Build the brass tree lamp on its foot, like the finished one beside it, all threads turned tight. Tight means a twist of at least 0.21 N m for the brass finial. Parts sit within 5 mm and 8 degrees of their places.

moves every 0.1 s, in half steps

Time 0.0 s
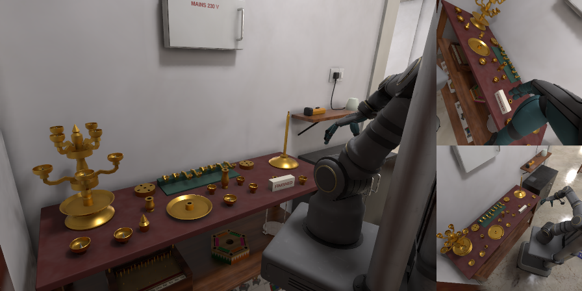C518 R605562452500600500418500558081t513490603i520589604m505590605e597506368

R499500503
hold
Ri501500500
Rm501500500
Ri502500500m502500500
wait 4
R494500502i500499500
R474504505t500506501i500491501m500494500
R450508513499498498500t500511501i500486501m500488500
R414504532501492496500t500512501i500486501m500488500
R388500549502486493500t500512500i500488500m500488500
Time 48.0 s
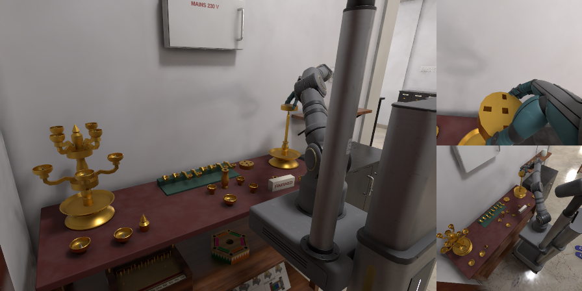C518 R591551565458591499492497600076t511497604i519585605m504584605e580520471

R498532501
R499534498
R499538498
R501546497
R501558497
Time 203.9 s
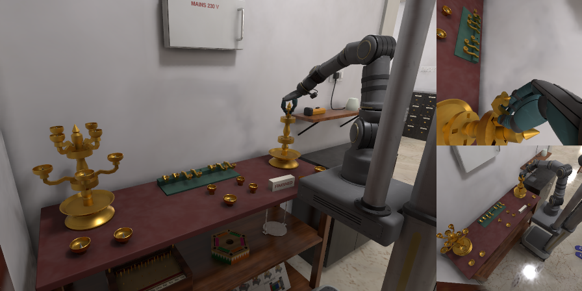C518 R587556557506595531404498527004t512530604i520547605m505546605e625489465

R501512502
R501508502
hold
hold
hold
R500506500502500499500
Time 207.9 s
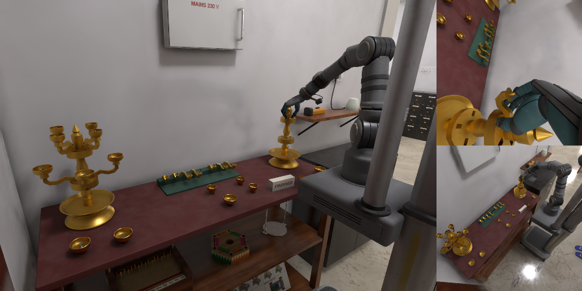C518 R589561556501593537400498508018t512525604i520556605m505555605e627490467

R489474506
R488466508i500501500
R492468507
R496476506
hold
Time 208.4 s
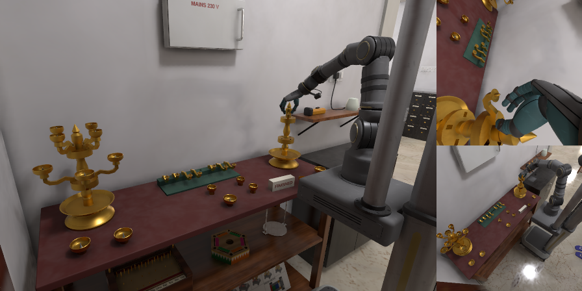C518 R587555557501593537400498508022t512522604i520557605m505556605e626489467

hold
hold
hold
R481488500500496500500
R459478497500494500500
R420480490497488499500
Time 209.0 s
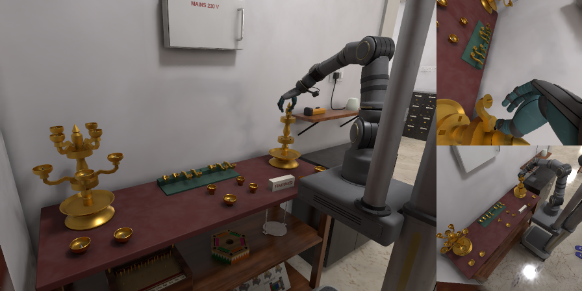C518 R583553557500593537400498505022t512522604i520557605m505556605e626489467

R391492479496486499500
R376520467496482499500
R376544460496480499500
R385568455496480499500
R393582455493478498500
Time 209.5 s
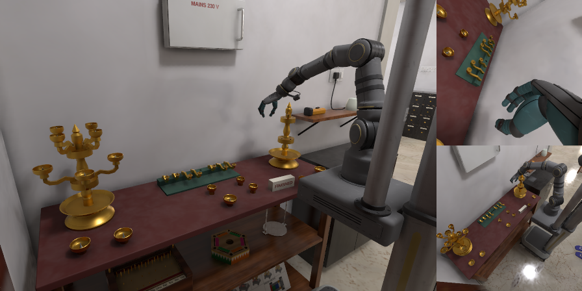C518 R558560550497594533400499492022t512522604i520557605m505556605e622491473

R395588454493476498500
R396590456493474498500
R394588456496470499500
R392584457496468499500
R387578461495466498500
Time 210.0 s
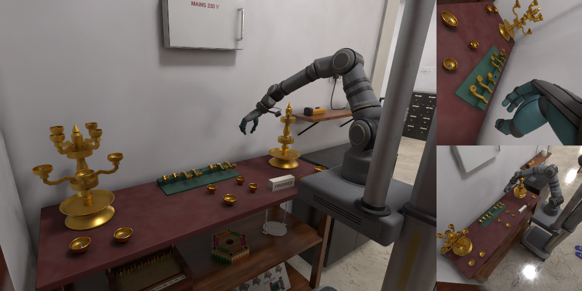C518 R535579540492596528404500472022t512522604i520557605m505556605e614499485

R383574462495466498500
R379572464495468498500
R379572464496470499500
R381572467497474499500
R383574469497478499500
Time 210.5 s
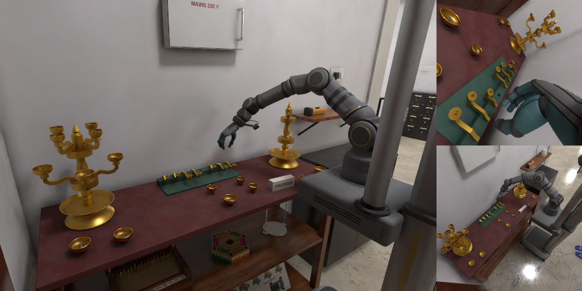C518 R509594532488597522413501451022t512522604i520557605m505556605e597516496

R393580474499484498500
R409582476
R438572486
R466554493
R487530498501500502500
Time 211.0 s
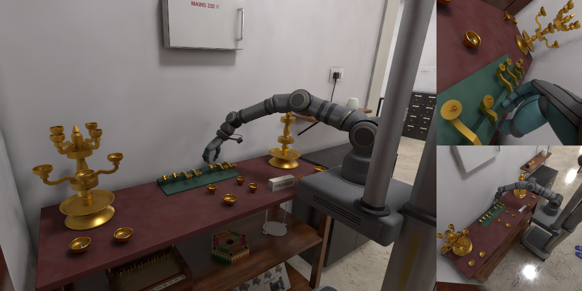C518 R494610528488597521416501446022t512522604i520557605m505556605e583535496

hold
R500502500
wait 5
R503498501
hold
hold
